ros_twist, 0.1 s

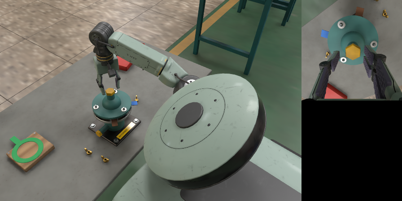R 673 -199 246, 0 -1 -100, 41 91 -1, 54. Base. Camera -15 302 1004, 48 -52 -71, -74 -67 0

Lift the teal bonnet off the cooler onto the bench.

twist: {linear: {x: -0.001, y: 0.005, z: -0.077}, angular: {x: 0.00, y: 0.00, z: 0.00}}
gripper: {position: 0.054}
cmd_vel: {linear: {x: 0.000, y: 0.000}, angular: {z: 0.00}}
